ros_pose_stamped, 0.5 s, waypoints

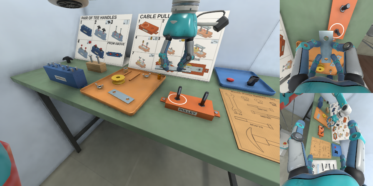R 297 -252 317, 24 88 -40, 97 -24 4, 126, tips 0 -73 123, 72 0 123, 0 72 123, -72 0 123. L 463 145 115, 0 1 -100, -44 -90 -1, 38, tips 0 24 123, 28 0 123, 0 -28 123, -26 0 123. Base. Head 35 34. Camera 149 51 222, 68 48 -56, 57 -82 0
right_pose: {position: {x: 0.2974, y: -0.2521, z: 0.3169}, orientation: {x: -0.652, y: -0.526, z: -0.441, w: 0.323}}
right_gripper: {position: 0.1261}
right_thumb: {thumb_x: 0.0000, thumb_y: -0.0726, thumb_z: 0.1232}
right_index: {index_x: 0.0724, index_y: 0.0000, index_z: 0.1233}
right_middle: {middle_x: 0.0000, middle_y: 0.0724, middle_z: 0.1233}
right_ring: {ring_x: -0.0724, ring_y: 0.0000, ring_z: 0.1233}
left_pose: {position: {x: 0.4634, y: 0.1447, z: 0.1146}, orientation: {x: -0.975, y: 0.223, z: -0.001, w: 0.004}}
left_gripper: {position: 0.0384}
left_thumb: {thumb_x: 0.0000, thumb_y: 0.0241, thumb_z: 0.1225}
left_index: {index_x: 0.0279, index_y: 0.0000, index_z: 0.1231}
left_middle: {middle_x: 0.0000, middle_y: -0.0277, middle_z: 0.1233}
left_ring: {ring_x: -0.0265, ring_y: 0.0000, ring_z: 0.1231}
base: {forward: 0.0000, left: 0.0000, turn_left: 0.000}
head: {pan: 0.611, tilt: 0.596}

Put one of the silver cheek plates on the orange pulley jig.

right_pose: {position: {x: 0.2973, y: -0.2522, z: 0.3169}, orientation: {x: -0.652, y: -0.526, z: -0.441, w: 0.322}}
left_pose: {position: {x: 0.4424, y: 0.0718, z: 0.0990}, orientation: {x: -0.955, y: 0.298, z: -0.003, w: 0.003}}
left_gripper: {position: 0.0238}
left_thumb: {thumb_x: 0.0000, thumb_y: 0.0071, thumb_z: 0.1145}
left_index: {index_x: 0.0019, index_y: 0.0000, index_z: 0.1111}
left_middle: {middle_x: 0.0000, middle_y: -0.0008, middle_z: 0.1103}
left_ring: {ring_x: -0.0015, ring_y: 0.0000, ring_z: 0.1111}
